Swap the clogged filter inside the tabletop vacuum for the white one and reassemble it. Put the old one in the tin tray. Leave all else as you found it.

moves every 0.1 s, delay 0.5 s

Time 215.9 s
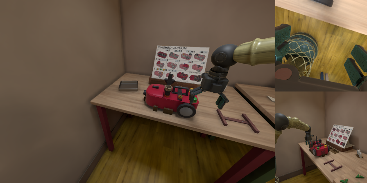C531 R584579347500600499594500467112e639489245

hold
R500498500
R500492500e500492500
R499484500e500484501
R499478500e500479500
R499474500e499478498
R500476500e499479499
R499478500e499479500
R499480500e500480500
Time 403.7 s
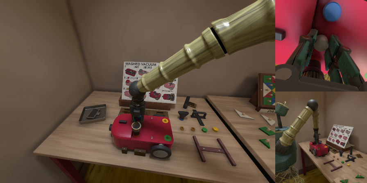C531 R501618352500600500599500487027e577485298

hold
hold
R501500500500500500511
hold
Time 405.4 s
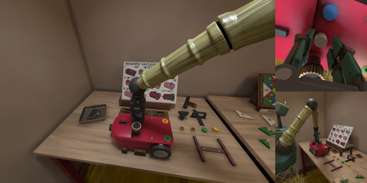C531 R501609352500600500599500487038e579481293

R548512517500483499500
R547512518500483500500
R548513518500484500500
R548513518500484499500e537523499
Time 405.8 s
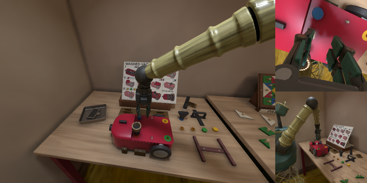C531 R513601357500600500600500502038e593483290

R547512517500483499500e536524498
R547512517500483499500e534524496
R547512517501484499500e531523495
R547512517500483499500e529523495
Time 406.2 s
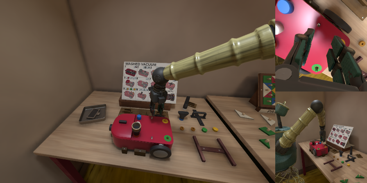C531 R535606364500600500596500527038e612493290

R547512518500483500500e527523495
R547513518500483500500e526523495
R547512518501484499500e524523495
R547511517501484499500e522522495
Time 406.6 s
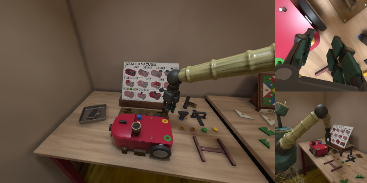C531 R553611371500600500588500548038e624501289

R547512517500483499500e520523496
R547512517500483499500e518522496
R547513518500483499500e516522497
R546512517500484500500e514521498
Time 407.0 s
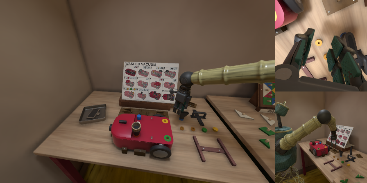C531 R574617378499600500572501569038e636512287

R546512518501484500500e513521498
R547512517501483499500e512521499
R546512517500483499500e510521501
R543513517500485499500
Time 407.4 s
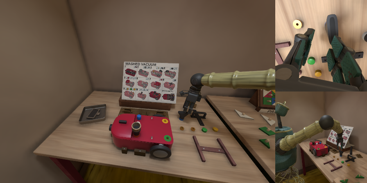C531 R595622386500600500552500585038e645523285

R533514513501488499500
R520513508501492499500
R508507503
R501502501
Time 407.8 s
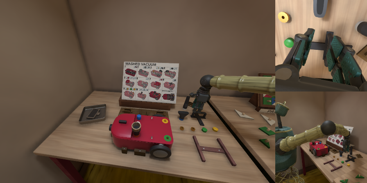C531 R619629394499600500526500597038e652535285

R499499500500500500500
hold
R499500500
hold
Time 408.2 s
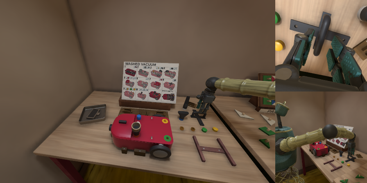C531 R629634398500600500513500599038e654540286

hold
R498499500
hold
hold
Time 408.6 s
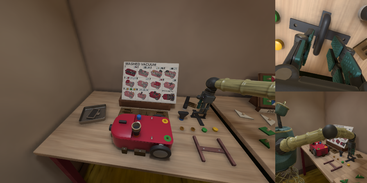C531 R629634398500600500513500599038e654540286

hold
R499508500
R499517500
R499522500e501511504
R499519500500500499500e501510504
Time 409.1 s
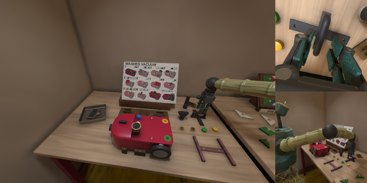C531 R629634398500600500513500599038e654540286

R499511500
hold
hold
R500499500500500500472
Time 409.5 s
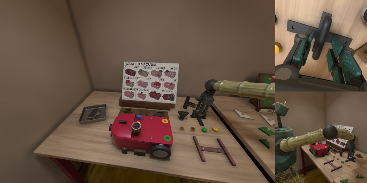C531 R629639398500600500513500599038e654541287

hold
hold
hold
hold
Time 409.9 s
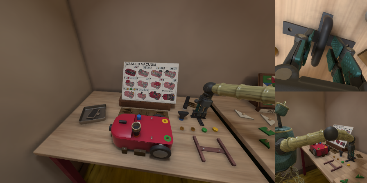C531 R629643398500600500513500599038e654544288

hold
hold
hold
hold
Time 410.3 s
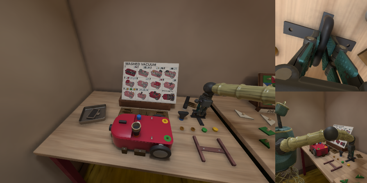C531 R629643398500600500513500599016e654544288

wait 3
R500488499
R500476499
R499465500
R499459500e499485492
R499456500e499485492
R500456499e498483492
R500456500e497483493
R497457500e495483494
